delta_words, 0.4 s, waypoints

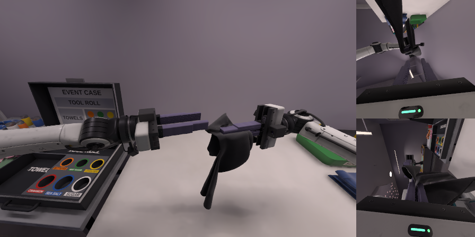R 132 204 271, -97 1 -23, 4 99 -17, 4. L 60 170 285, 98 0 22, -22 2 97, 40. Base. Head 12 30. Camera 1393, 0 50 87, 100 0 0

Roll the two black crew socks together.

R right 2 up 30 away 1 tipaway 0 close 4 L right 0 B500500500
